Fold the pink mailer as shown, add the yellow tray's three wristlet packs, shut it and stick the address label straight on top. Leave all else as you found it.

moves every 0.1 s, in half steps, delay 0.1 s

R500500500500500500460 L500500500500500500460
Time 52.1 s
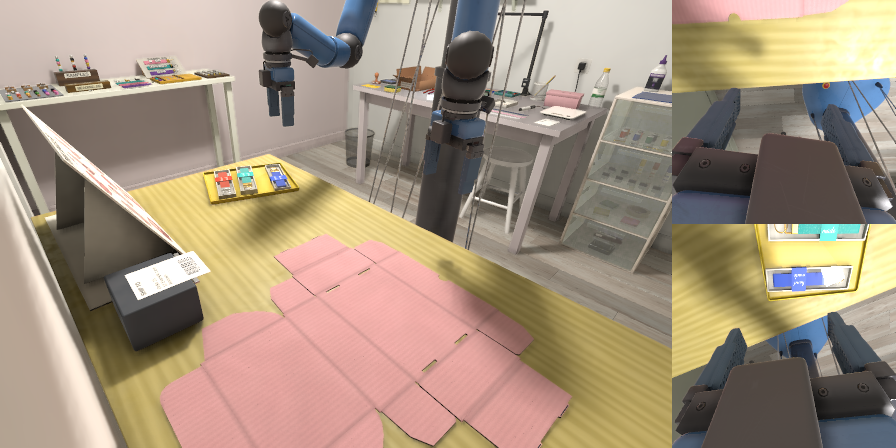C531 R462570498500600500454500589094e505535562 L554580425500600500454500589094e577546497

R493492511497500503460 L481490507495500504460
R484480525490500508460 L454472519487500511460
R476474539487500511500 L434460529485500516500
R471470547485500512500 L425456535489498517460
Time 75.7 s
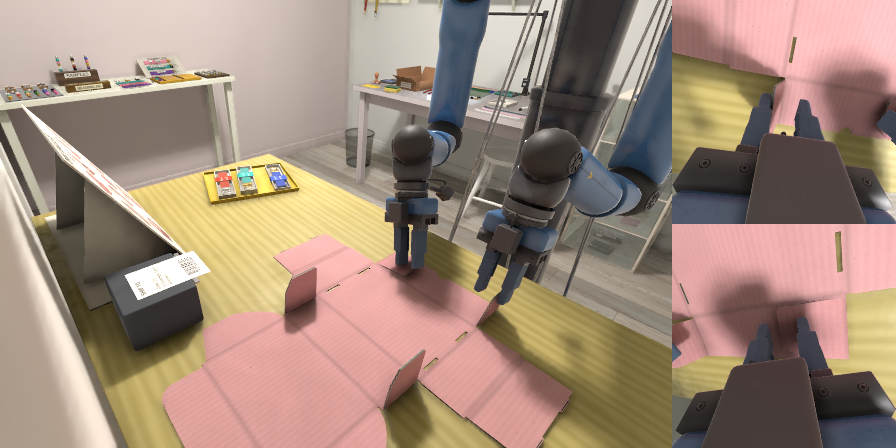C531 R535613400501591458439534571030e569579494 L562604369480597483434500575030e638578415

L461514545536500530500
L469530534525500522500
L479538523512500511500
L485540515
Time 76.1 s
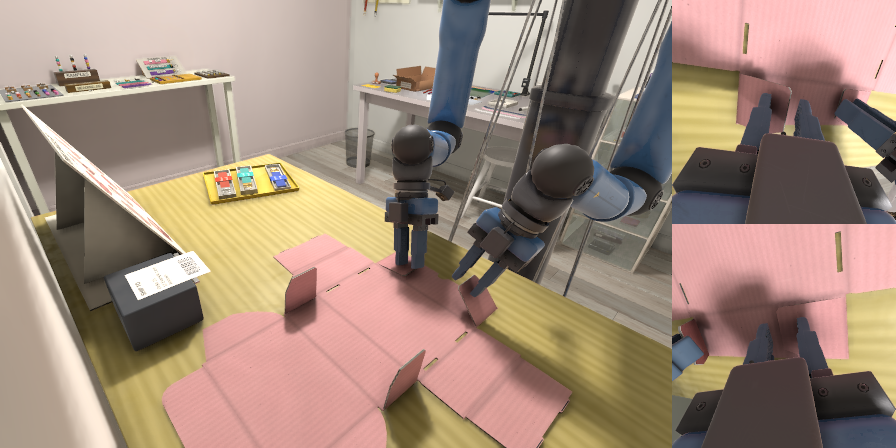C531 R535613400501591458439534571030e569579494 L554607378460592506438468571030e641578417

L491534509502502501500
L494528503
L497518501
R501506498 L496508498
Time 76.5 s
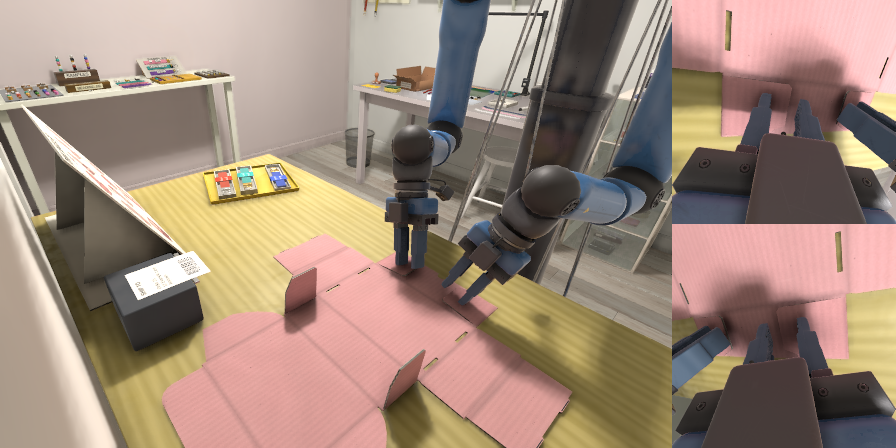C531 R535613400501591458439534571031e569579494 L552613381459591508439466571030e642578418

R495470497 L495472493
R483428498 L494430481
R461412502500500500500 L496412460498500499500
R437422508503500504500 L500422439496500498500
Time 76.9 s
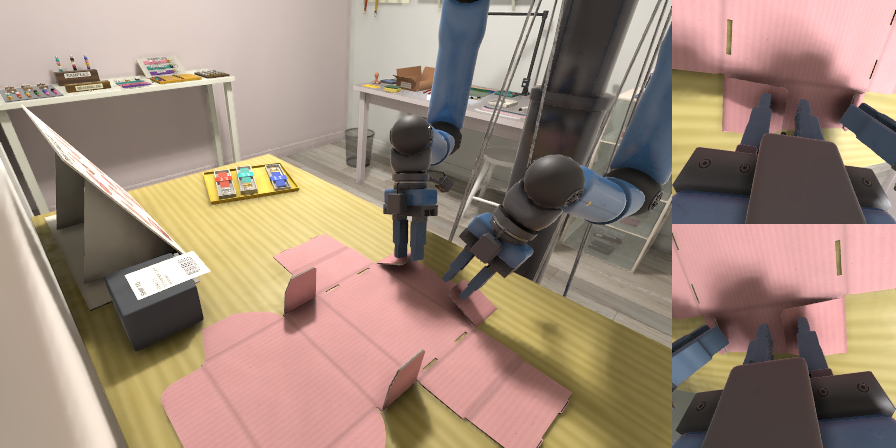C531 R535609400502591458439534571030e567579492 L552609380459591509439466571030e639578416

R418450514506500505500 L502450418494500495500
R406478521510500507500 L508476403491500491500
R401498530512500508500 L517498398489500490500
R405510536511500510500 L523512399489500490500
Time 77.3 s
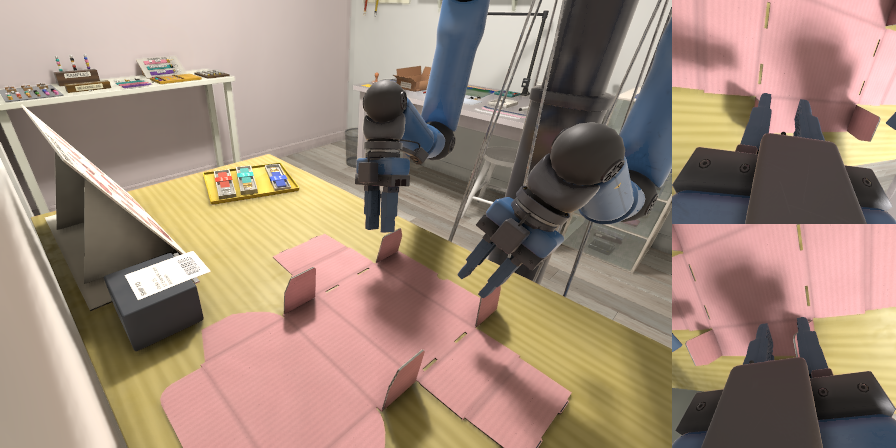C531 R517594403499592462437529572030e559577483 L552594362462593504438471573030e628576405

R411522542511500510500 L529522405489498490500
R414530545512500511500 L534528407487498491500
R416536549512500511500 L537536411487500491500
R422546550511500510500 L536546417489500490500
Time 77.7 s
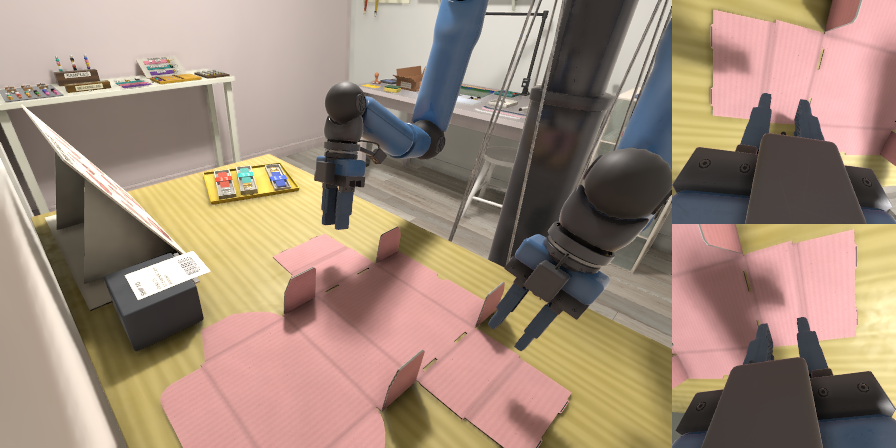C531 R496599412492595470436518574030e553575480 L558599340469595497435482574030e625573397

R434560545507500508500 L536562431490500493500
R449568537503502506500 L531568444493500496500
R475544523503500504500 L520544470
R494514508
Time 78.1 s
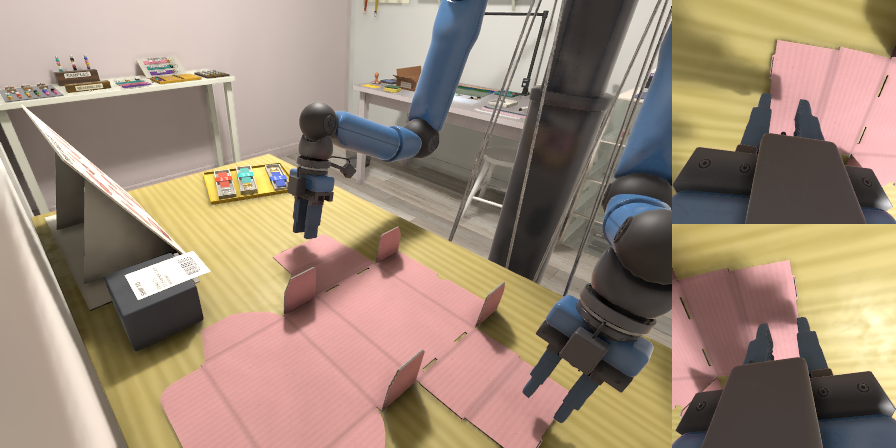C531 R481612422487596475435511575030e551575483 L566612324474596491435490575030e626572393

R500500500
L499500502
hold
hold
